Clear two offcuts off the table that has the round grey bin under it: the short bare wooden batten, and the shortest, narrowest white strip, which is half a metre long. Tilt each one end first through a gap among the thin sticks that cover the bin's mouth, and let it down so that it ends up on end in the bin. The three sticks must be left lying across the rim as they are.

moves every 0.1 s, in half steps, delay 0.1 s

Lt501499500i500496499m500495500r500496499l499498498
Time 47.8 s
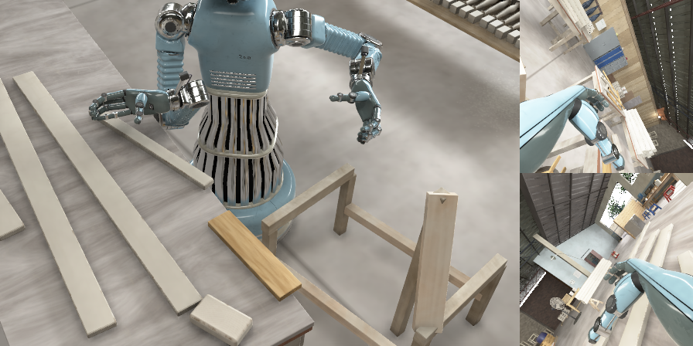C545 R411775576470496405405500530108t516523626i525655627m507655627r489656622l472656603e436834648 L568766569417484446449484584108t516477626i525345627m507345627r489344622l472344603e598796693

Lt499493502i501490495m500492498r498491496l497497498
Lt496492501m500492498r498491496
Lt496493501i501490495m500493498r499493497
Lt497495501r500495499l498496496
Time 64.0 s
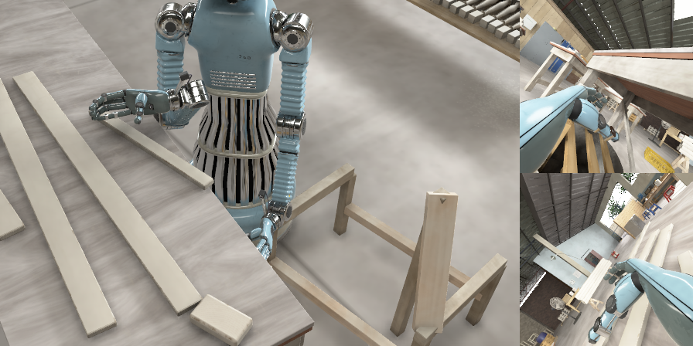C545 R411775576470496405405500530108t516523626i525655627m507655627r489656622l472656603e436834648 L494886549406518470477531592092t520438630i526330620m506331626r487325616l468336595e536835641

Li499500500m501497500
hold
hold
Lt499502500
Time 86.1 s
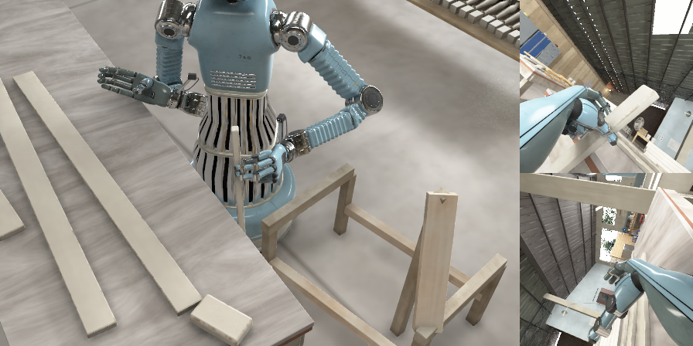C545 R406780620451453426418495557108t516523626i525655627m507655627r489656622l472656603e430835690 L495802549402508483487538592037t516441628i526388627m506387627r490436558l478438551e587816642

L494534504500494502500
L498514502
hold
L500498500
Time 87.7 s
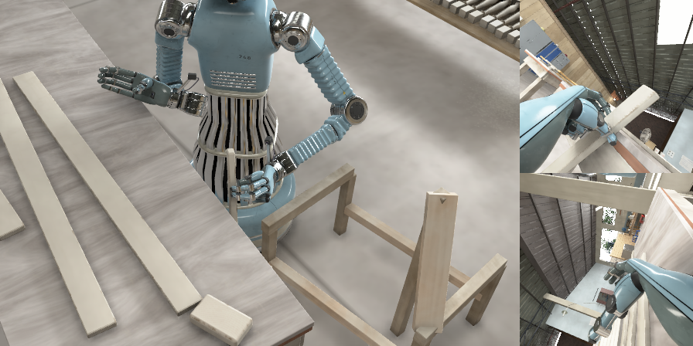C545 R406780620451453426418495557108t516523626i525655627m507655627r489656622l472656603e430835690 L492821551403503478480540590037t515441628i526388627m506387628r490436557l478438551e582820641

L502576496502500500500
L498580494508500500500
L496580494512500501500
L496580492512500501500
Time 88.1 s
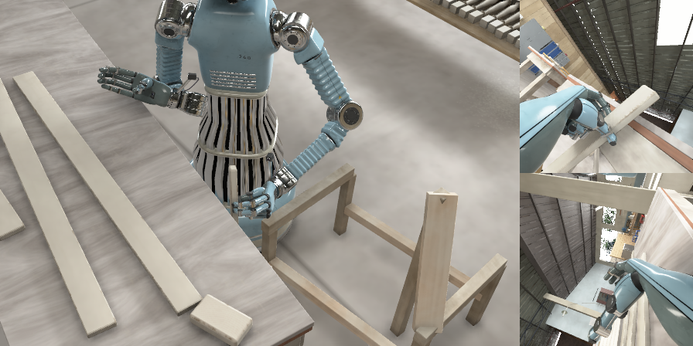C545 R406780620451453426418495557108t516523626i525655627m507655627r489656622l472656603e430835690 L493837550402501479481539590037t515441628i526388627m506387628r490436557l478438551e578822638

L499580490512500501500
L499580490514500501500
L497580490514500499500e463512480
L498580492514500499500e459512478
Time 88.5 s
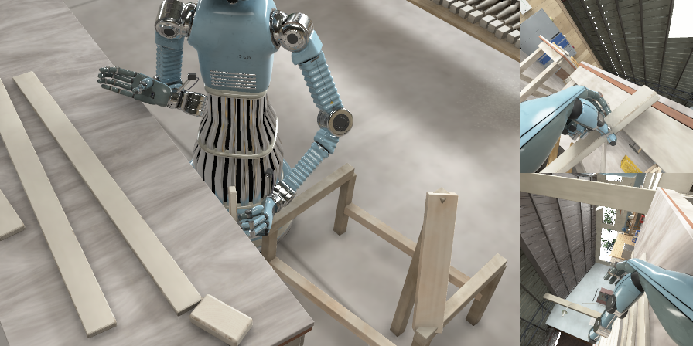C545 R406780620451453426418495557108t516523626i525655627m507655627r489656622l472656603e430835690 L492856548402502479481530594037t515441628i526388627m506387628r490436557l478438551e570825634

L500582494516498501500e455514484
L500582498518498503500t502489499i498511499e451514487
L498580502520500503500e446512489
L498572504518500501500
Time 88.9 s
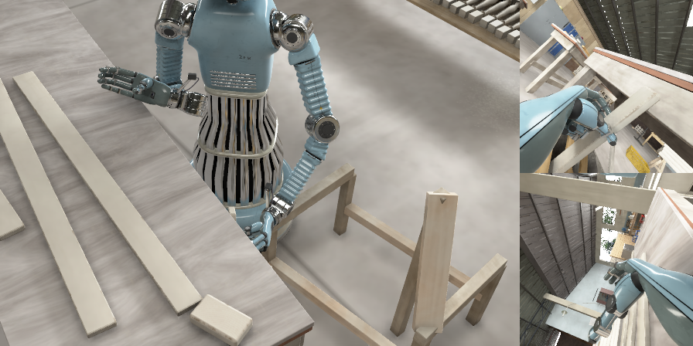C545 R406780620451453426418495557108t516523626i525655627m507655627r489656622l472656603e430835690 L492874547402503479480518596037t515441628i526388627m507387628r490436557l478438551e559828630

L498560506516498499500
L498544504512498499500
L498526502508500500500
L500512500
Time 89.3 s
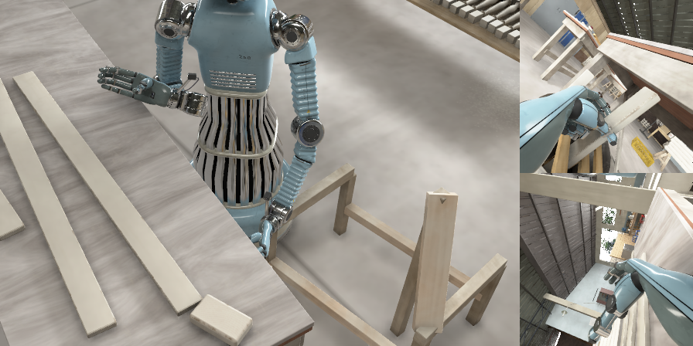C545 R406780620451453426418495557108t516523626i525655627m507655627r489656622l472656603e430835690 L492888548402504480480507598037t516441628i525388628m506387628r490436557l478438551e548830628

hold
hold
hold
Lt501491499i499508498m500506498
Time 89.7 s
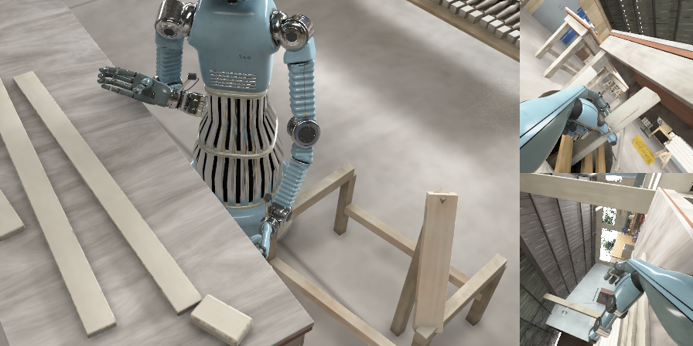C545 R406780620451453426418495557108t516523626i525655627m507655627r489656622l472656603e430835690 L492890548402504480480505598037t516441628i525388628m506387628r490436557l478438551e546831628

Lt500497500i500503500m500502500
Lt500501500i500499500m500499500
Lt500503500i500497500m500497500
Lt500505501i500495500m500495500
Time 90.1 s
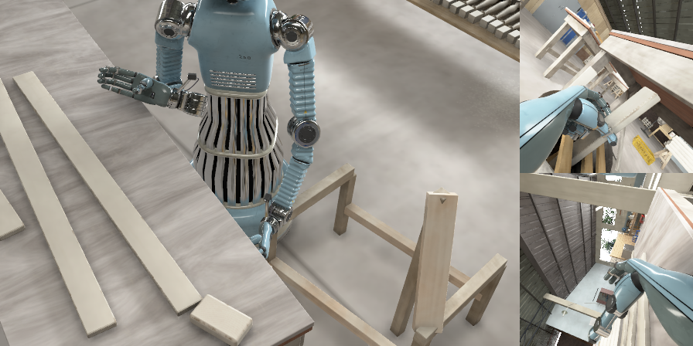C545 R406780620451453426418495557108t516523626i525655627m507655627r489656622l472656603e430835690 L492890548402504480480505598039t515442628i525387628m507387628r490436557l478438551e546831628

Lt501516499i500482499m500481499r500501506l501502504
L500500502t501514499i500483499m500483499r500501505l502503505
Lt501507499i500488499m500489499r500501509l501500506
Lt500498500r500500505l501500503
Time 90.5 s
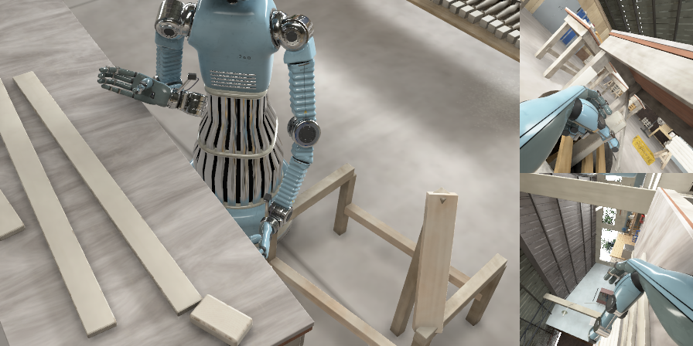C545 R406780620451453426418495557108t516523626i525655627m507655627r489656622l472656603e430835690 L492889548402504480480505598071t516457628i525370628m507369627r491437562l479440555e546831628

L500500500l501500502
Lr500500503l501500502
Ll501500502
Lr500500503l501500502
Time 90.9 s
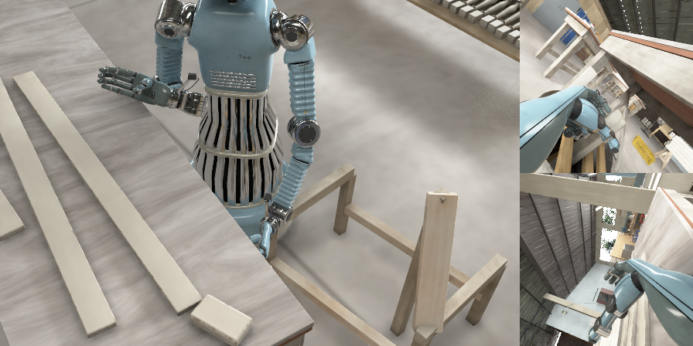C545 R406780620451453426418495557108t516523626i525655627m507655627r489656622l472656603e430835690 L492890548402504480480505598069t516453628i525368627m507369627r491437567l479440558e546831628

Lt500507499i500493500m500493500r500500503l501500502
L504494502t500515500i500482500m500481500l501500502
L512488507502500500500t501518500i500479500m500477500l501500502
L523478513t501514500
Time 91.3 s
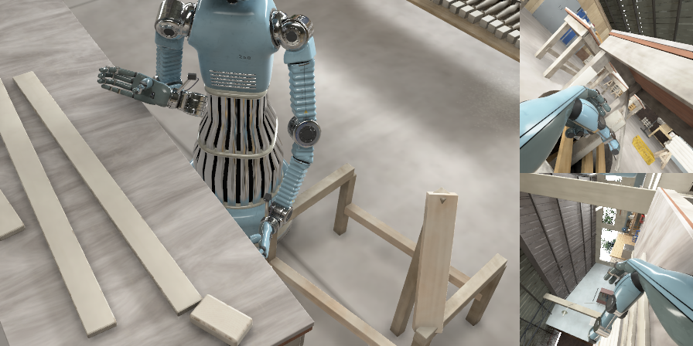C545 R406780620451453426418495557108t516523626i525655627m507655627r489656622l472656603e430835690 L492889548402504480480505598082t516459628i526361628m507361627r491437571l480440561e547831628

L531466520t500512498i500493500
L534460532500500502500t499509498i500497500
L536458544
L533460550
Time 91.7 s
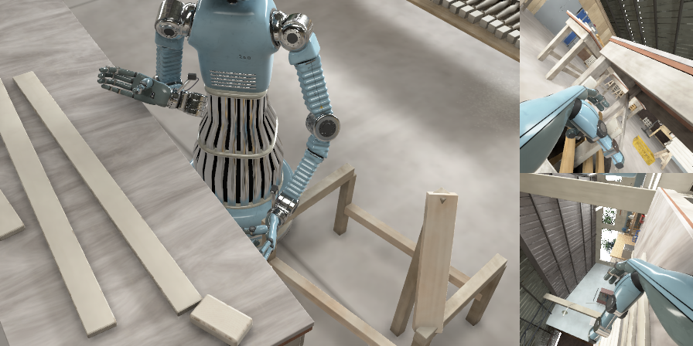C545 R406780620451453426418495557108t516523626i525655627m507655627r489656622l472656603e430835690 L498882553402504479480503598108t516476627i526345628m507345627r491437571l480440562e564828635

L531462554
L529464556498502500500e556476539
L527466556e550474535
L522472545498500502500e536480530
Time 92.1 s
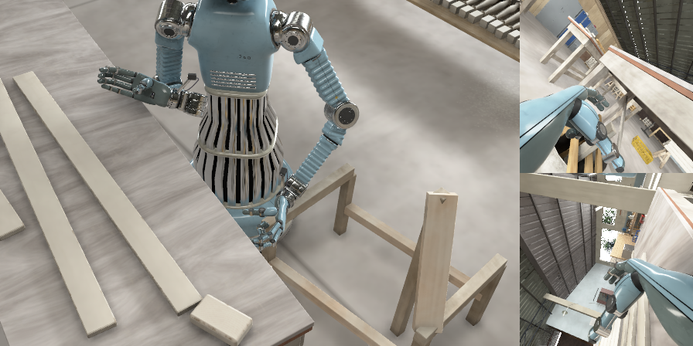C545 R406780620451453426418495557108t516523626i525655627m507655627r489656622l472656603e430835690 L505874565402505480480504598108t516479626i526345628m507345627r491437571l480440562e579824645

L514480531
L507490516
hold
hold
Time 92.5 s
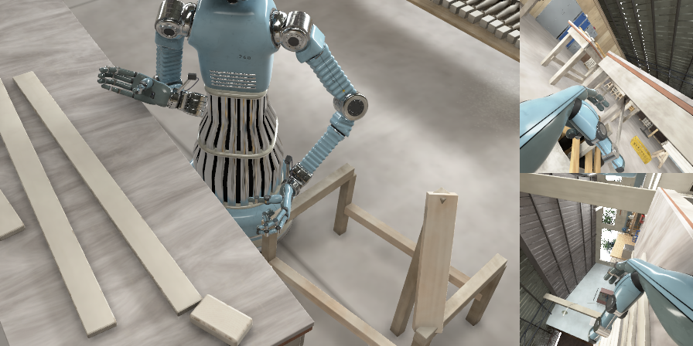C545 R406780620451453426418495557108t516523626i525655627m507655627r489656622l472656603e430835690 L509869572402505479480504598108t516479626i526345628m507345627r491437571l480440562e585820651

hold
hold
hold
hold
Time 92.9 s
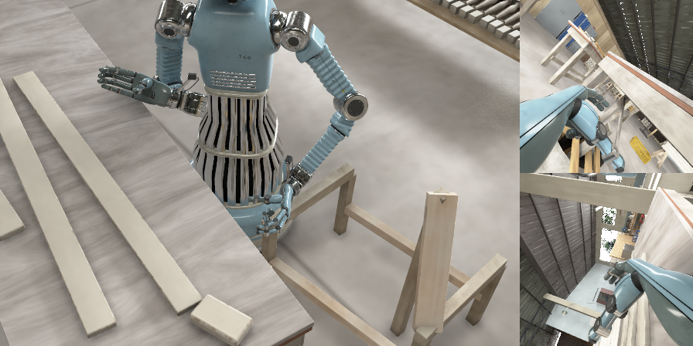C545 R406780620451453426418495557108t516523626i525655627m507655627r489656622l472656603e430835690 L509869572402504480480504598108t516479626i526345628m507345627r491437571l480440562e585820651

hold
hold
hold
hold
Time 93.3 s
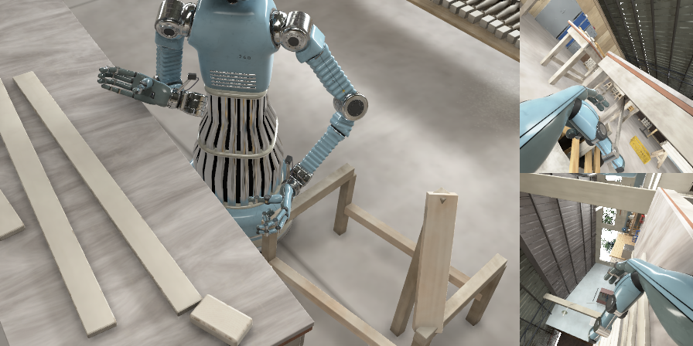C545 R406780620451453426418495557108t516523626i525655627m507655627r489656622l472656603e430835690 L509869572402504480480504598108t516479626i526345628m507345627r491437571l480440562e585820651

hold
hold
hold
hold
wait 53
done
